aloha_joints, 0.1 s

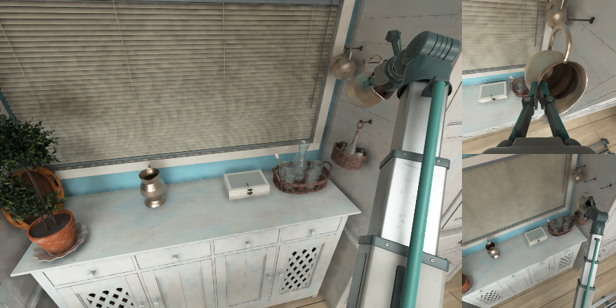R joints 31 130 137 137 20 -72 -27, 726 -317 657, 86 -13 -49, -7 -99 15, 3. Torso joints 702. Base. Head -3 31. Camera 45 165 816, 86 -4 -51, -5 -100 0
[0.539, 2.277, 0.137, 0.137, 0.352, -1.264, -0.473, 0.03, 0.702, 0.000, 0.000, 0.000, -0.051, 0.538]

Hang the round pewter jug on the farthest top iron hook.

[0.617, 2.260, 0.155, 0.155, 0.420, -1.256, -0.538, 0.00, 0.702, 0.000, 0.000, 0.000, -0.051, 0.538]
